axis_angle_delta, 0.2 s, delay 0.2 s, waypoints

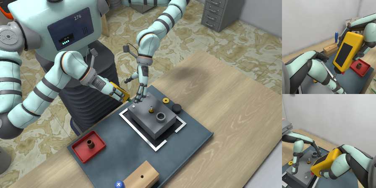R 423 -31 267, 0 47 -88, 100 0 0, 36, tips 13 15 104, 18 63 105, 3 64 105. L 427 29 228, -27 -57 -77, -95 26 15, 81, tips 12 11 103, 18 -89 104, 4 -89 105. Base. Camera 864 -262 877, -49 37 -79, 66 75 -5

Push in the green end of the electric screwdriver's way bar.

right position: 0.0 0.0 0.1; gripper: 2.2; thumb: 0.3 3.1 -1.0; index: -0.1 -2.2 -0.6; middle: 0.0 -1.1 -0.3
left position: -1.9 -0.9 -1.2; rotation: 0.74 -0.65 0.14 0.6; thumb: 0.0 0.0 0.0; index: 0.0 0.0 0.1; middle: 0.0 0.0 0.0
base: 0.0 0.0 0.0
